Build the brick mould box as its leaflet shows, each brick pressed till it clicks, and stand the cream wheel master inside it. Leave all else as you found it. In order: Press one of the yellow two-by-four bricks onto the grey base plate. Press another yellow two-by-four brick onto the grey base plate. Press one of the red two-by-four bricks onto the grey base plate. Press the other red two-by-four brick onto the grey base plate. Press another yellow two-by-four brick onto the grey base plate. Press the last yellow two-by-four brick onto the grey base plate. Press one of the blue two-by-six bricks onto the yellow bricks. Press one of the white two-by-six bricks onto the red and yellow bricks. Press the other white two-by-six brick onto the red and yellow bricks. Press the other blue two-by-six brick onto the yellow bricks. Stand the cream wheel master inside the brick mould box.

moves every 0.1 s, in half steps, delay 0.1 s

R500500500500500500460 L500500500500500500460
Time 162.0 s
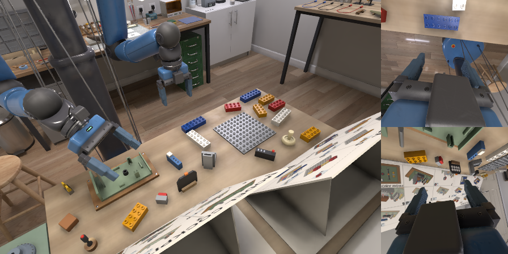C541 R449601337573564475532500595094e343579397 L476610418500600500413500451094e416575466

R500500500494494502460 L500500500500506500460
R500500500485486506460 L500500500500518500460
R500498500466472511461 L500500500500540500460
R500498500445452519500 L500498500500564500469
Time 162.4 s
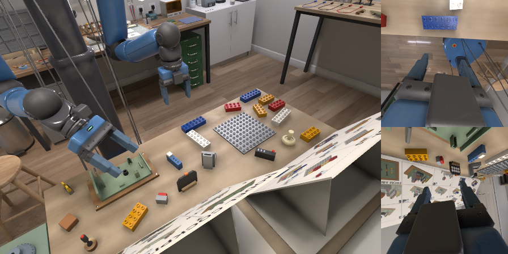C541 R449601337573564475520515597060e343579397 L476610418500600500406500466063e416575466

R500500500432440524500 L500498500500578500500
R500500500427436523500 L500500500500582500500
R500500500426434524500 L500500500500568500500
R500500500426434526500 L498500501500544500500
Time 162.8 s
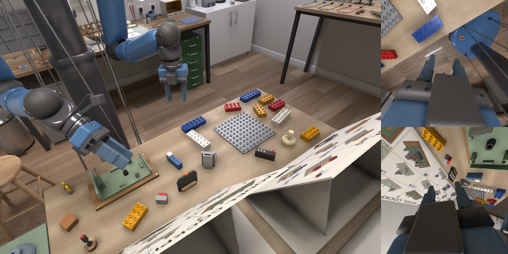C541 R449601337573564475476557578049e342579397 L476610418500600500401500517046e416575466

R500500500426434526500 L495498493498524501500
R500500500426434526500 L492494479
R500500500426434524500 L482492453494504502500
R500498500426434524500 L468492422489504504500
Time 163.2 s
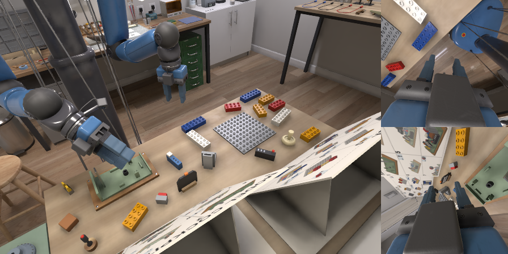C541 R449601337573564476438577515049e343579397 L474609415500600499405500533046e417575466

R500500500424434526500 L461492408487506505500
R500500500424434526500 L458494407487506505500
R500500500426434526500 L459494409485506506500
R500500500426434524500 L462492416485506506500
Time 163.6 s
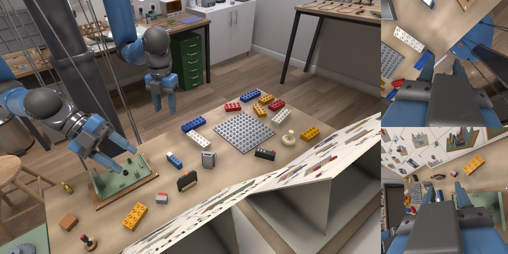C541 R450601337573564475438545435049e343579397 L464608393496599488407500538046e428578464

R500498500427436523500 L465492425486506508500
R498498501428436525500 L466494434486506508500
R500500500441448520500 L470496443486506508500
R500500500462468512500 L472496453486506508500
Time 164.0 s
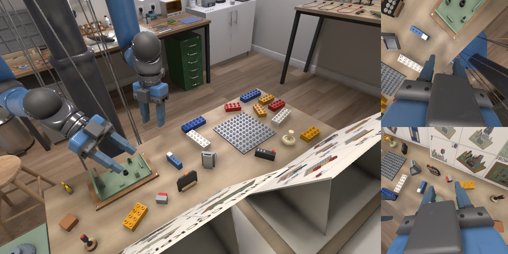C541 R449601337573564476470498405049e343579397 L458607379491597480409500542046e432578460

R500490496481480507500 L475496467486506508500
R501478487497484503500 L478496476487506505500
R503476475506484504500 L484498487489504504500
R504484466507482506500 L490498495491504505500
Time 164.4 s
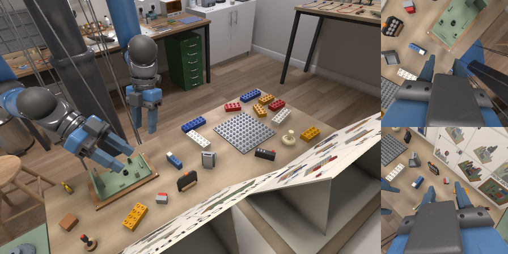C541 R450598335573565480487485402049e345579395 L452606372485595471411500546046e433579459

R504488464507480508500 L493498498493504505500
R504488464509478507500 L493500498493502503500
R504490464509478507500 L493500503493502503500
R504492464507478508500 L494498507493504505500
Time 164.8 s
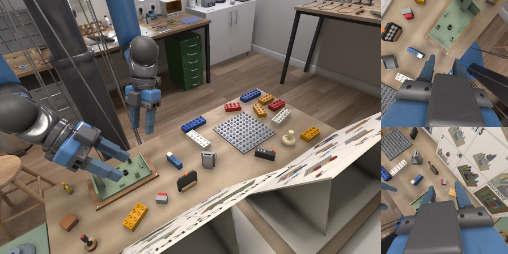C541 R451595326571570498506492400049e356577383 L450606372481592465412500548046e432578462

R502492465507480506500 L495498508493504505500
R502494465507480506500 L495500508494504502500
R503494469507482508500 L492502512493504505500
R503492473507484506500 L492502518489504506500
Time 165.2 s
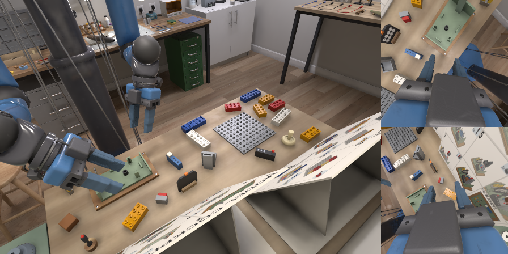C541 R451593319567573513521498402049e364573371 L449606374477589461414500551046e429577466

R500494483503490503500 L494500517491504505500
L494500513495504504500
L497500508496502501500
hold
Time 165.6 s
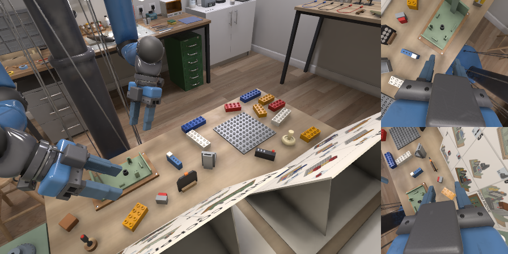C541 R451593316565574517526500403049e366571367 L448606377473587458415500553046e426576469

R500500500
hold
hold
B500503501
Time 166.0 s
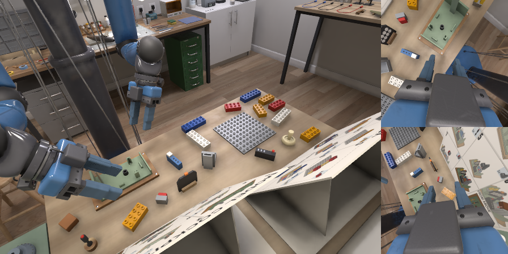C541 R451593316565574517525500403049e366571367 L448606377474586457415500553046e426576469

B499510504
B498520508
B496530512
B495538516
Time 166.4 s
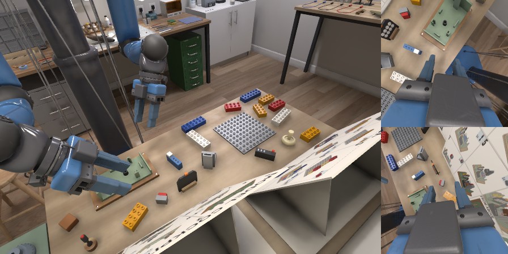C541 R460593322565574519528500404049e374571371 L455606382475587457414500551046e432576475

B495544518
B495548519
B494550520
B493549521
